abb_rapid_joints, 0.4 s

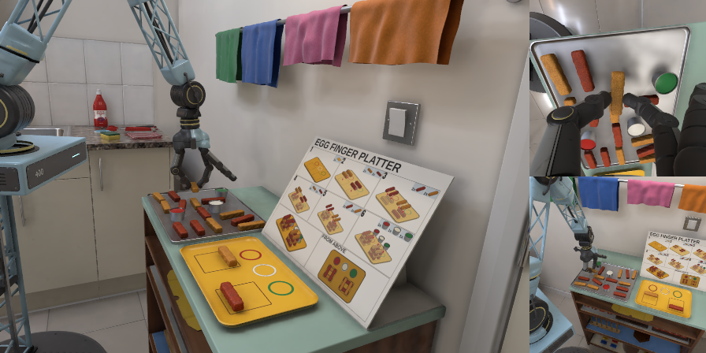R joints -12 24 13 130 -16 23 24, 520 194 929, 7 1 -100, 97 25 7, 16, tips 0 -22 176, 30 119 162, 0 18 179, -30 123 159. Torso joints 519. Camera 673 -961 1277, 6 96 -27, 100 -5 5
MoveAbsJ [-11.8,23.9,13.1,130.3,-16.0,23.2,23.5], vmax, fine, tool0;
g_MoveTo 16.2;
Set_thumb [0.0,-21.8,176.4];
Set_index [30.3,118.6,162.3];
Set_middle [0.0,17.8,178.7];
Set_ring [-30.3,122.7,158.8];
Set_torso [518.7];

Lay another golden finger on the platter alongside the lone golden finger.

MoveAbsJ [4.8,23.5,16.8,131.8,-16.7,22.7,9.0], vmax, fine, tool0;
g_MoveTo 1.3;
Set_thumb [0.0,-19.6,175.3];
Set_index [30.3,122.4,158.8];
Set_middle [0.0,13.3,177.2];
Set_ring [-30.3,122.7,159.0];
